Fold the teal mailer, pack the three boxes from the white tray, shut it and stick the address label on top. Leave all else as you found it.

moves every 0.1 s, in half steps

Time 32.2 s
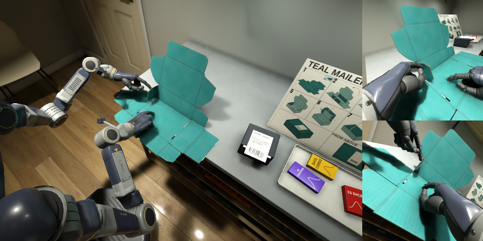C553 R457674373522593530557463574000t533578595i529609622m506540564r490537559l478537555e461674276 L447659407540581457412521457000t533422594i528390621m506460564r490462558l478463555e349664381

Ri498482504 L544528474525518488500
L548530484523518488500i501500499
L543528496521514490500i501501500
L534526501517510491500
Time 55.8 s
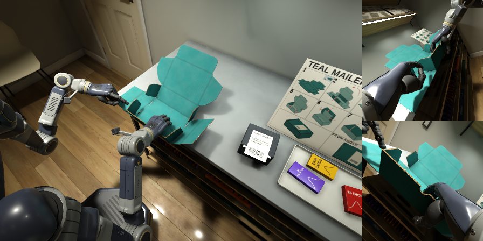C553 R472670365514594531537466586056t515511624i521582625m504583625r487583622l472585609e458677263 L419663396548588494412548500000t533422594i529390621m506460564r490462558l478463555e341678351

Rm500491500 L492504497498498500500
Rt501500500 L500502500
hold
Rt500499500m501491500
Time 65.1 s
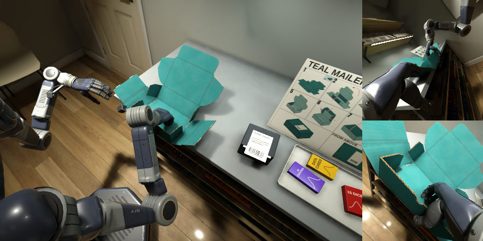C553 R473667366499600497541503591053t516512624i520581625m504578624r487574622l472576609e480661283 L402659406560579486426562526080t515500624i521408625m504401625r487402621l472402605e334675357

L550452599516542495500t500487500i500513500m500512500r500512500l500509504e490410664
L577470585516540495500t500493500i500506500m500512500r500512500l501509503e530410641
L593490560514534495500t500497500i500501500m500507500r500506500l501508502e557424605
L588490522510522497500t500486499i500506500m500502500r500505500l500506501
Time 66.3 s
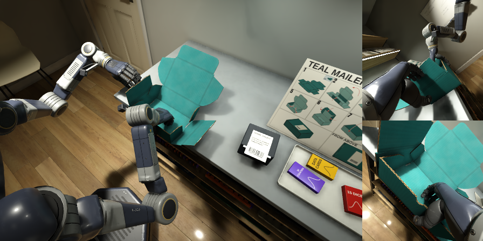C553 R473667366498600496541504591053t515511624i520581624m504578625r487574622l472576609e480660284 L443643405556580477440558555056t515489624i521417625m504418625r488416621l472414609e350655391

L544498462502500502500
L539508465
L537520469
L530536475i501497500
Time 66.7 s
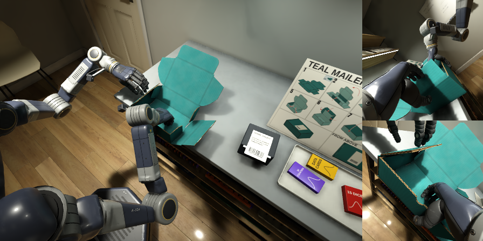C553 R473667366498600496541504591053t516512624i520582625m504578625r487574622l472576609e480660283 L451646398556580478439558555055t515489624i520420625m504417625r488416621l472414609e354657389

L522546482i501496500
L511538489i501496500
L505520494i501497501
hold
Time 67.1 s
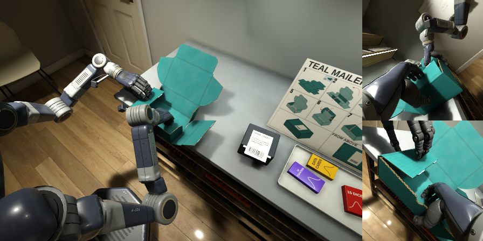C553 R473667366498600496541504591053t516512624i520582625m504578625r487574622l472576609e480660283 L453651396556580477439558554057t515489624i521415625m504417625r488416621l472414609e355660386

hold
R495518493496498502500
R495522492508498495500 Li501501500
R495528488523498490500i501497501
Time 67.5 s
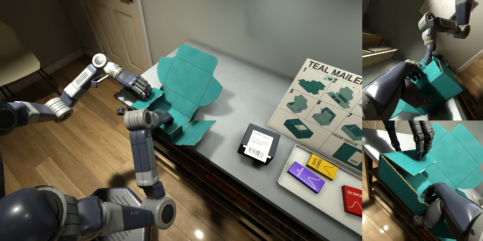C553 R473667366502600504541495591053t516512624i520581625m504578624r487574622l472576609e478663281 L453651396556580477440558554058t515489624i521415626m504417625r488416621l472414609e355660386

R495532486529500487500 Li500502500
R493526485529500487500m500501501
R491492483517500491500t499498500i501500500m500503501r500504500l500504501e469524465 Li500503500
R489450483504500498500t499494500i500505500m500507501r500511500l500510501
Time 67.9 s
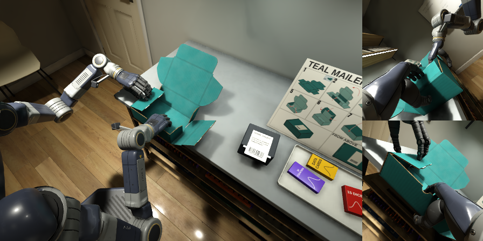C553 R472667364511597524540474588054t515512624i521581625m504581625r487576622l472579610e466673268 L453651396556580477440558554057t515489624i521415625m504417625r488416621l472414609e355660386

R489414483t500491500i500510500m500510501r500515500l500515499
R491398483t500493500m500508500r500512500 Li500503500
R514400495r500507500
R543408512496502502500l500502499 Li500504500
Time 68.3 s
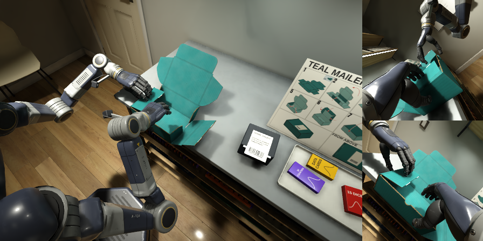C553 R473646363511597523540475588071t515504624i521590625m504590625r487590622l472591609e479662279 L453652396556580477439558555057t515489624i521416625m504417625r488416621l472414609e355660386

R576428531494506503500e558424543
R600446545494508503500e548432530
R612456550494508503500e538438527 Li500504500
R612458550496506502500e532438529
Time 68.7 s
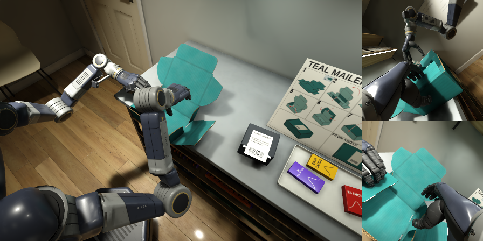C553 R495634372509598517545481587072t515503624i521590625m504590625r487591622l473589609e490646287 L453652396556580477439558554057t515489624i521416625m504417625r488416621l472414609e355660386

R614458552496508502500e527434531 Li500505500
R614458552496508502500
R608464556496508502500
R601476559496506502500
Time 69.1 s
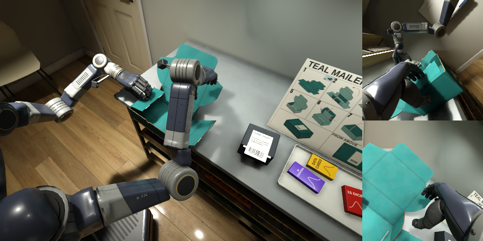C553 R519625385506599512550486585072t515503624i521590625m504590625r487591622l473589609e495631296 L453651396556580477439558555057t515489624i521417625m504417625r488416621l472414609e355660386

R585494562 Li500505500
R565512560
R544534546
R526552526502502496500
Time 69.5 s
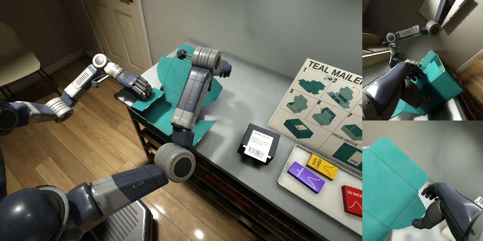C553 R531629396506599512551487585072t515503624i521590625m504590625r487591622l473589609e493621304 L453652396556580477440558555057t515489624i521416625m504417625r488416621l472414609e355660386

R506552501507502493500 Li500506500
R486538481515500489500e506568456
R469510461525500484500
R459486446532500479500
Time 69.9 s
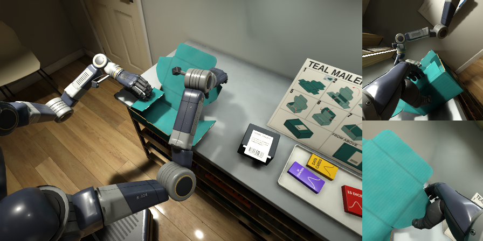C553 R528634392516595526549470582072t515503624i521591625m504590625r487591622l473589609e493634296 L453652396556580477439558555056t515489624i521418626m504417625r488416621l472414609e355660386

R451478441536500479500
R451482443536500479500
R454490448534500479500i500497500
R458498454532498481500
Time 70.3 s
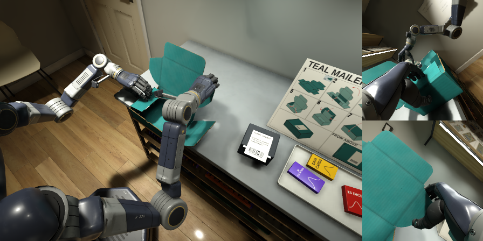C553 R519629381531581550542441569073t515503624i521593625m504590625r487591622l473589609e487654281 L453652396556580477439558555056t515489624i521418626m504417625r488416621l472414609e355660386

R460502456530498483500i500496500
R462504456530500483500i500495501 Li499503499
R462506456530500481500
R465506461526500482500i501495501
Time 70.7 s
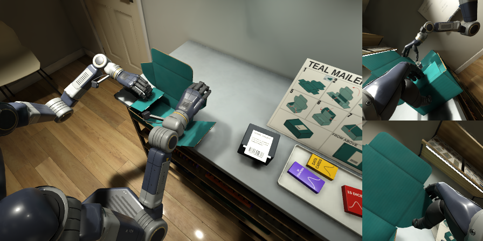C553 R511628371541562567532421553072t515503624i521591625m504590625r487591622l473589609e471670270 L453652396556580477439558555056t515489624i520419625m504417625r488416621l472414609e355660386

R492502495502500496500i501495501e495504490 Li500502500
R525498532477498512500e576450531
R536494543470498517500e588432546 Li501501500
R527488533477500514500e567440540
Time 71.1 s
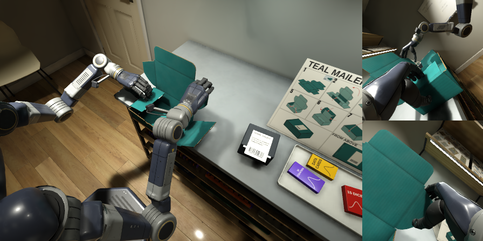C553 R515628377535573559537431562070t515503624i521587626m504590625r487591622l473589609e478664273 L453652396556580477439558555056t515489624i521418625m504417625r488416621l472414609e355660386

R511462515487502507500i500501500
R498436496i500503499
R469452461502500498500 Li500501500
R440488430504498496500 Li500501501
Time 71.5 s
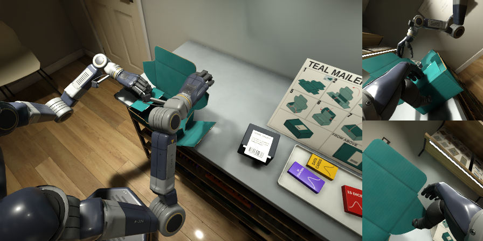C553 R511619373535574557538433564071t515503624i522590625m504590625r487591622l473589609e485657277 L453652396556580478439558555056t515489624i521418625m504417625r488416621l472414609e355660386

R422518425500498500500
R413538440492496505500e464536471
R411558466479494510500
R413570484471492515500 Li501500500
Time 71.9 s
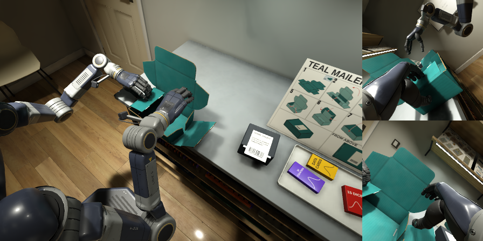C553 R495627362531579553539439569072t515503624i522590625m504590625r487591622l473589609e478665271 L453652396556580478439558555056t515489624i521418626m504417625r488416621l472414609e355660386

R412574494466490517500
R412576494466490517500t500503500i499495500m500497500r500497500l500499500
R416578497468492517500t500505500i499493500m500495500r500495500l500497500
R426580499468492517500t500505500m500495500l499498500
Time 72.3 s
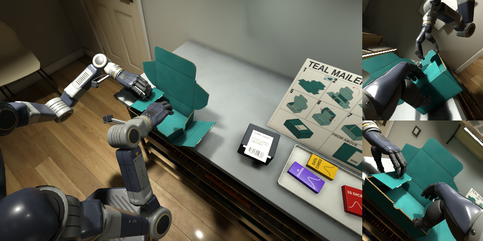C553 R474646360515594531540466585064t515507624i521585625m504586625r487587622l474584611e474667275 L453652396556580478439558555056t515489624i521418626m504417625r488416621l472414609e355660386

R457580508477494512500t500505500i500496500m500495500r500495500l499501499e478514496
R489576515m500499500r500496500l499502498e466526473
R509572517498500502500t501515499i500491500m500496500e461530466 Li500500499
R511568517498500502500t500503500i500498500m500499500
